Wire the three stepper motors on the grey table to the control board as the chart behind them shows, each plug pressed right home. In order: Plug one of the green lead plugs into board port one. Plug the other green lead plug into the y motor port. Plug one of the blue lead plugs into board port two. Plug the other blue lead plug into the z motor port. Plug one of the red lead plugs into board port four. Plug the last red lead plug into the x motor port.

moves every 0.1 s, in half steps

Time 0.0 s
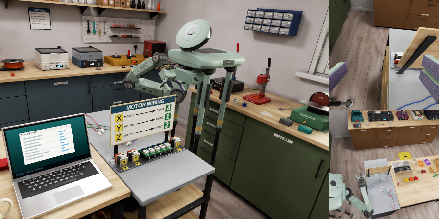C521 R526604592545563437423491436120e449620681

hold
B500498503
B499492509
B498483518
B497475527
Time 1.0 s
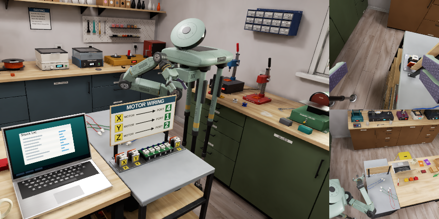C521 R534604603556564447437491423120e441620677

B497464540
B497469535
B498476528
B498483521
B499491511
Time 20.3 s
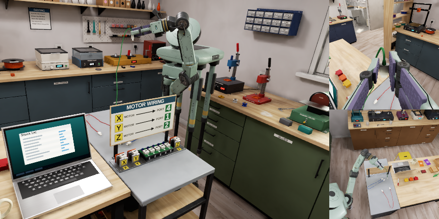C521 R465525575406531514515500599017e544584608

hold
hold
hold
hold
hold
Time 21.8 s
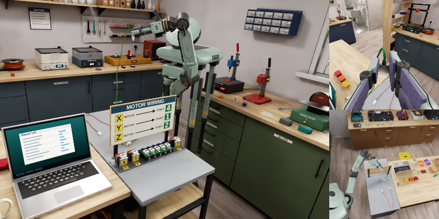C521 R466525578406530515516500599017e547586607

R516500541502506502500
R517500549500508502500
R522500556500510502500
R527502567501512504500
R530502573501512504500
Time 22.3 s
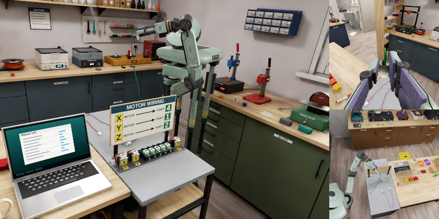C521 R472526592406528522523500597017e554591606

R531502581501514504500
R535502590501516504500
R537502594503516505500
R539502595503516505500
R538502597503516505500
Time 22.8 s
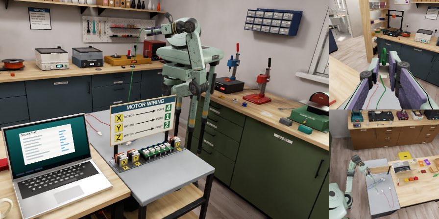C521 R481526615409523533534500594017e562598606

R535502592501516504500e511522496
R534502586501516504500
R531502579501514504500
R526502569502512502500
R524500560502512502500
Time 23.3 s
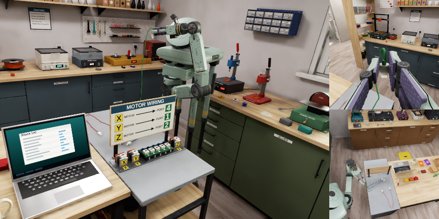C521 R490527636412520544545500589017e565602606

R521500552502510502500
R518500543502508502500
R513502534502506502500
R510500526502506502500
R506500515
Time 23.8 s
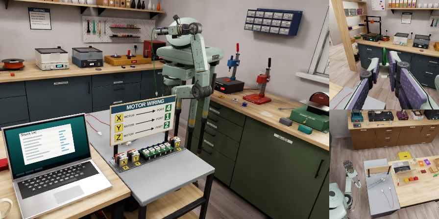C521 R494527647415517550551500586017e566604606

hold
hold
hold
hold
hold
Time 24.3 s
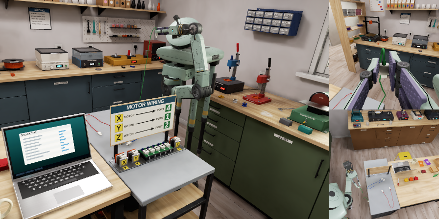C521 R494527647415517551551500586017e566604606

hold
hold
hold
hold
hold
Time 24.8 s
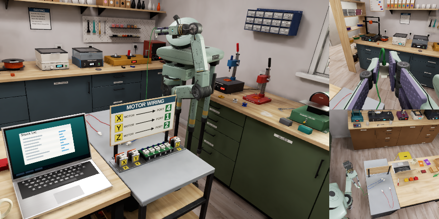C521 R494527647415517551551500586017e566604606

hold
hold
hold
hold
hold
